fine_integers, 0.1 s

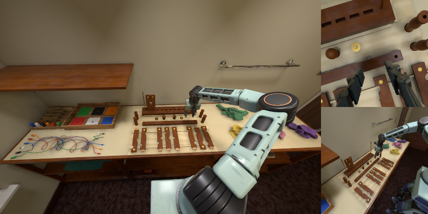R 575 -135 139, 19 -8 -98, -5 -100 8, 48. Base. Camera 1 132 814, 71 -3 -70, -4 -100 0
57456,-13541,13920,30448,-587,3002,4819,0,0,0

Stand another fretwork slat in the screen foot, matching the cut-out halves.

55636,-18566,12320,30820,-389,486,4819,4,-5,-1
